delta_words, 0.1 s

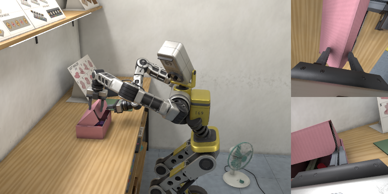R -258 760 1708, -98 18 13, 14 4 99, 2. L -287 703 1561, -14 99 2, 99 14 -9, 57. Base. Camera 863, 0 37 93, 100 0 0

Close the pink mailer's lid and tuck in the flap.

R right 1 up 1 near 1 tipaway 0 close 2 L left 2 down 1 near 1 tipleft 1 close 1 B500500500
